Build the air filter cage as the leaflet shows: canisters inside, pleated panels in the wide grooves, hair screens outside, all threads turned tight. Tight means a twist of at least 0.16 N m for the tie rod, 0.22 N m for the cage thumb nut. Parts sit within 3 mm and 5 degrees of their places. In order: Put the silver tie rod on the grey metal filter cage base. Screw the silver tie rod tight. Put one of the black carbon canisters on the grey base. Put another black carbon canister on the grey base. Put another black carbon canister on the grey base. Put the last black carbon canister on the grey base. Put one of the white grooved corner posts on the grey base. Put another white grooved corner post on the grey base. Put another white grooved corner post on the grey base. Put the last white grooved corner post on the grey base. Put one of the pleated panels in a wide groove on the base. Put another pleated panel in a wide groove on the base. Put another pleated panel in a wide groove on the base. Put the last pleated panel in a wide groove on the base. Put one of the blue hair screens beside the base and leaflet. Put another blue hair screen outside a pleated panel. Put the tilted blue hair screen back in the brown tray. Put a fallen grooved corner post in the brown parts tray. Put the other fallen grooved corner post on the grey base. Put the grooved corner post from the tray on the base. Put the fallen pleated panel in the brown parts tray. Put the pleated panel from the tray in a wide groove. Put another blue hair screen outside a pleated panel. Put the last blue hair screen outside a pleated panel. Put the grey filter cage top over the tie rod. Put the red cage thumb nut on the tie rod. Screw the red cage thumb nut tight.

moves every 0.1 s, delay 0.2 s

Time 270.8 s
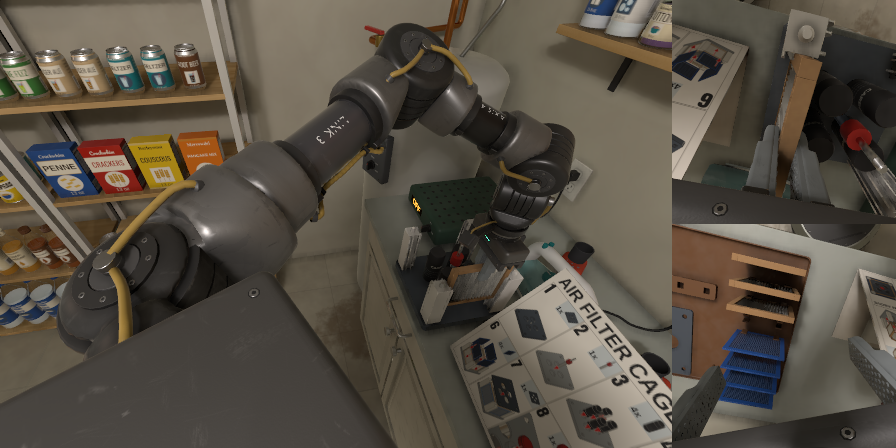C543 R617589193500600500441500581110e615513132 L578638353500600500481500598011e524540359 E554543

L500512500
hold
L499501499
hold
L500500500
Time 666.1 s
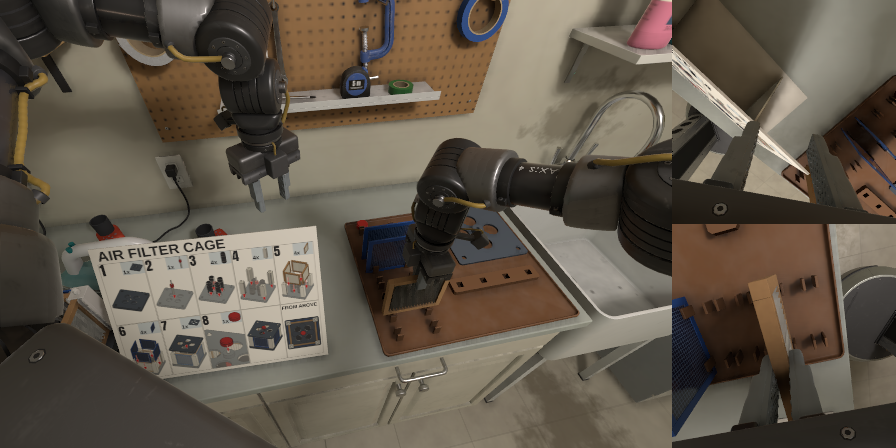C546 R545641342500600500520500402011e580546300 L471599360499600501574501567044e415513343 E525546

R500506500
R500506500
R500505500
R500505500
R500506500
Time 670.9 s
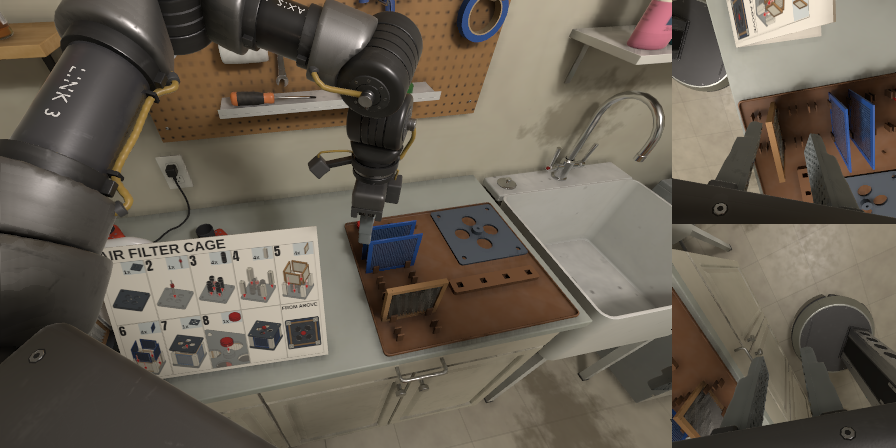C546 R606604271500600501497501400030e647516226 L520607344499600500512500599040e466517347 E525546

R524492468 L520535494501481499500
R515495479499502500500 L511523497500487499500
R507498490 L504511499
hold
hold
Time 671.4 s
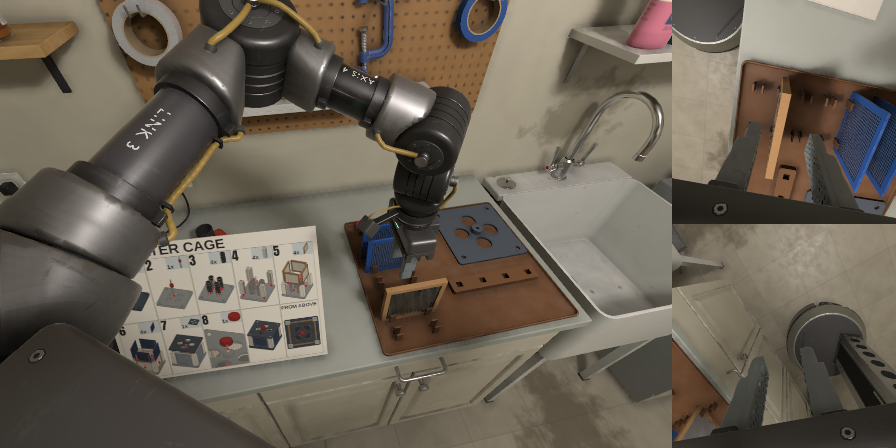C546 R619600255499600501491500400030e651520204 L532623340500600500480500598040e477529347 E525546

hold
L507508502501500500490
L515519503
R501500500 L524532505
L529540507
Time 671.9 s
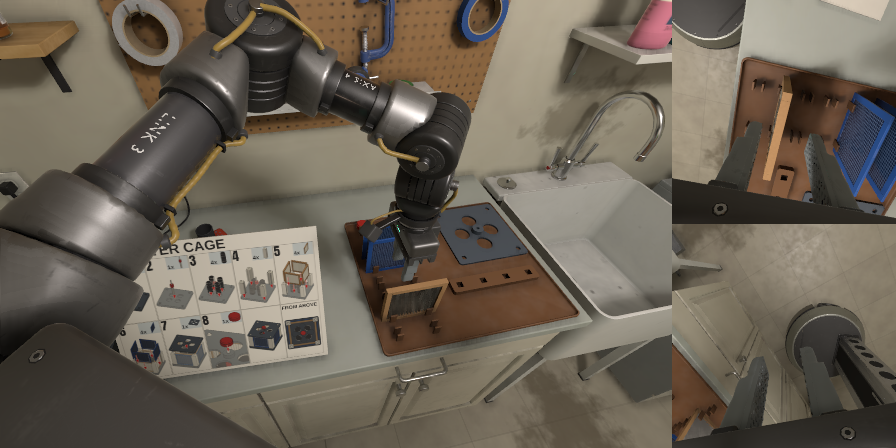C546 R619600255500600500491500400030e651520204 L535626341500600500480500598037e481532346 E525546

L523545506
L513545503e518532494
L504536501e510523497
L500524500
L499512500
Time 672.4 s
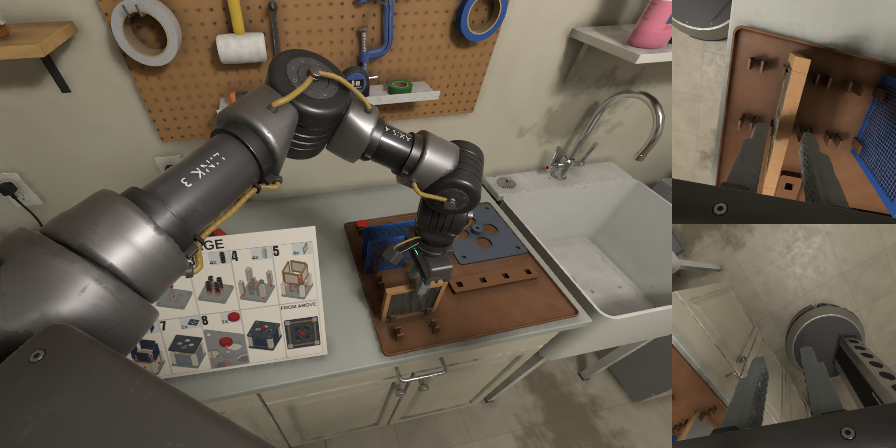C546 R619600254500600500491500400030e651520204 L544646343499600500480500598030e491547343 E525546

hold
hold
L500499500500500500470
hold
hold
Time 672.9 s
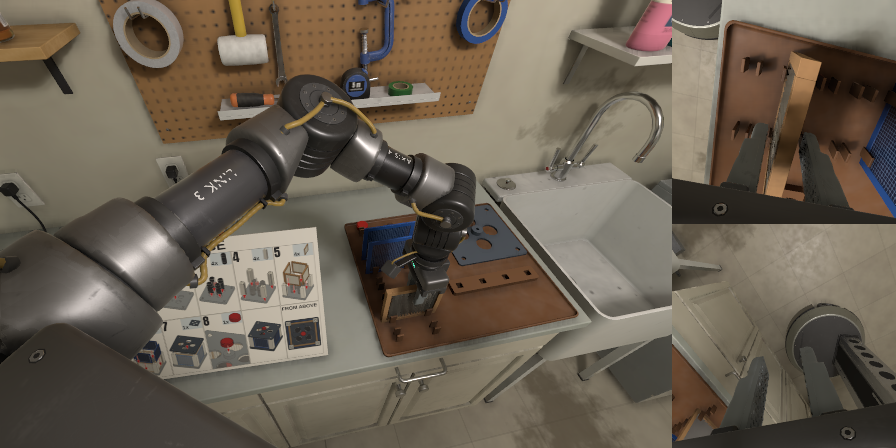C546 R619601255500600500491500400030e651521204 L544652343500600500480500598030e492551343 E525546

hold
L500500500
hold
hold
hold
L500489500
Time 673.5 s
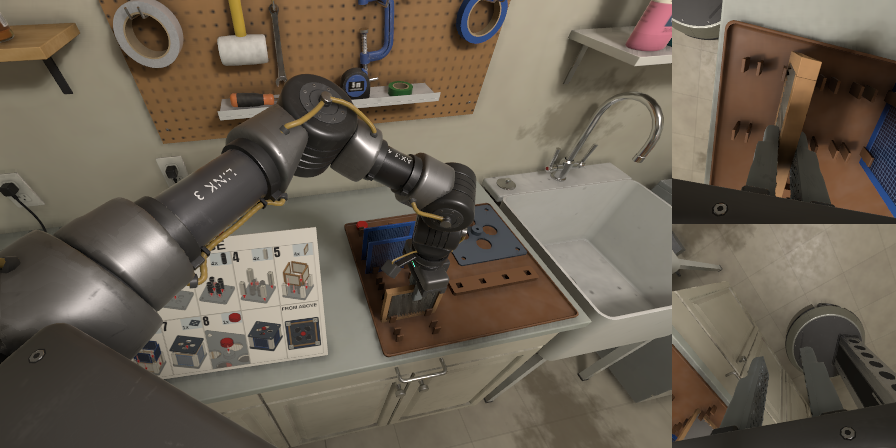C546 R619601255500600500491500400030e651521204 L545652343500600500480500598011e492551343 E525546

L500476500
L500460500
L499450500
L500442500e492458497
L499441500e493457494
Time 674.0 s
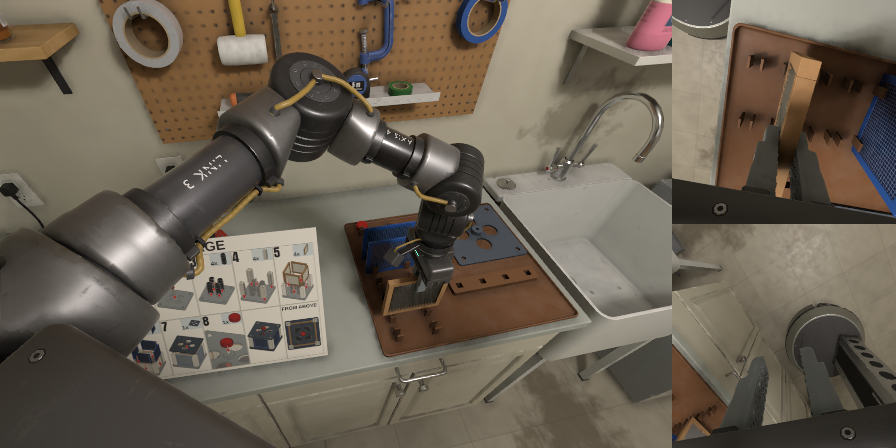C546 R619601255500600500491500400030e651521204 L545637343500600501480500598011e489541343 E525546

L500439500
L500439500500502500500
L497440502500508500500e491457488
L494440505500515500500e490450483
L488443510500523500500e486451482
